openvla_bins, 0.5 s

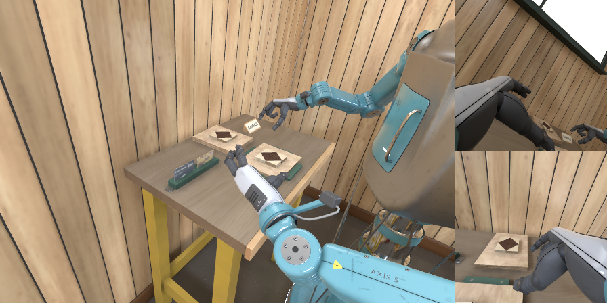R 163 -120 974, -58 79 18, -55 -55 63, 47, tips 15 4 124, 15 89 125, 7 44 74. L 72 26 530, 25 -35 90, 88 48 -6, 96, tips 15 12 123, 21 -106 124, 4 -106 125. Base. Camera 476, 8 -87 -49

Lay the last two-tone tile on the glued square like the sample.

123 90 171 110 143 152 124 128 128 128 128 128 128 128 128 128 128 128 128 128 128 128 255 128 128 128 128 128 128 128 128 128 128 128 128
